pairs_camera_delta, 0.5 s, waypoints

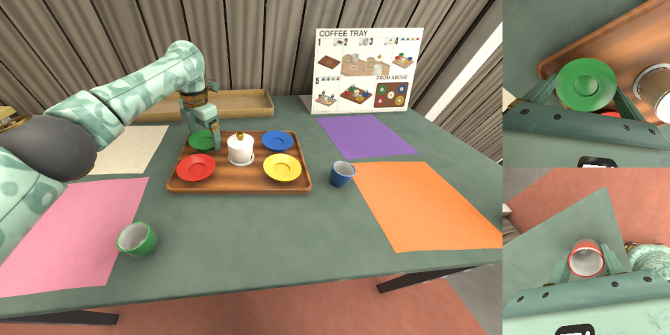R 682 90 360, 0 70 71, -14 70 -70, 53. L -147 -90 533, 0 69 72, 77 46 -44, 101. Base. Head -6 46. Camera 353, 0 -70 -72

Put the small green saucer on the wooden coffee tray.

R: position x=+0 y=+1 z=+0 grip=-4 | L: position x=+0 y=+3 z=+3 rotation rx=+0.0 ry=+0.0 rz=-0.1 grip=+9 | base forward=+0 left=+0 turn_left=+0.0 | head pan=+0.1 tilt=+0.0
